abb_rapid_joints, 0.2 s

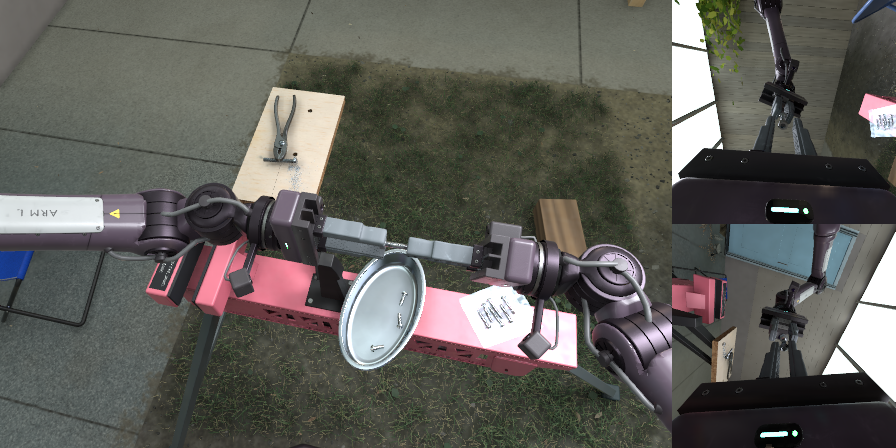R joints -54 102 40 113 17 58 160, 450 -141 369, 0 100 0, -35 0 94, 12. L joints 116 38 -134 113 36 21 -172, 448 -90 368, -1 -100 0, 2 0 -100, 25. Torso joints 718. Camera 191 -131 878, 47 16 -87, 22 -97 -6
T_ROB_R: MoveAbsJ [-53.8,101.8,39.9,113.2,17.0,57.9,160.5], vmax, fine, tool0;
T_ROB_R: g_MoveTo 11.8;
T_ROB_L: MoveAbsJ [115.8,38.2,-133.8,113.2,35.7,20.6,-172.2], vmax, fine, tool0;
T_ROB_L: g_MoveTo 25.3;
Set_torso [717.8];

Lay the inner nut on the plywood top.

T_ROB_R: MoveAbsJ [-55.0,101.6,41.2,113.2,17.1,58.0,167.7], vmax, fine, tool0;
T_ROB_R: g_MoveTo 0.0;
T_ROB_L: MoveAbsJ [124.2,30.1,-145.8,111.8,48.2,17.0,-172.5], vmax, fine, tool0;
T_ROB_L: g_MoveTo 0.3;
Set_torso [716.3];
